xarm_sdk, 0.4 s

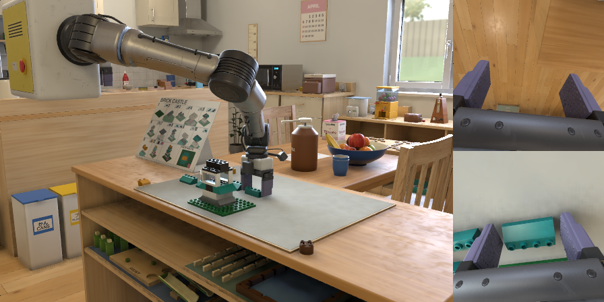R 487 -361 26, 0 0 -100, 3 -100 0, 78. L 372 525 334, 0 0 -100, 0 -100 0, 94. Base. Camera -397 -1330 413, 61 77 -20, 78 -62 -1
right.set_servo_cartesian([486.8, -361.4, 26.3, -179.9, 0.1, 1.7])
right.set_gripper_position(709)
left.set_servo_cartesian([372.4, 525.3, 333.7, -180.0, 0.0, 0.0])
left.set_gripper_position(850)
base.move(0.0, 0.0, 0.0)

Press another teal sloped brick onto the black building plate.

right.set_servo_cartesian([486.9, -361.4, 25.2, -179.9, 0.0, 1.8])
right.set_gripper_position(456)
base.move(0.0, -0.1, 0.0)
